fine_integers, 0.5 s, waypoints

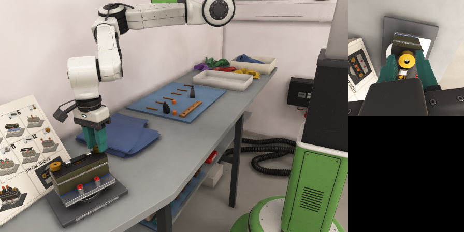R 501 492 1003, 0 0 -100, -100 -4 0, 33. Base. Camera -35 934 1397, 47 -78 -42, -86 -50 -3
50067,49242,100293,22662,-21697,42,3334,0,0,0

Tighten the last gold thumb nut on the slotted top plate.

49993,49238,100364,21486,-22848,27,34,2,0,1
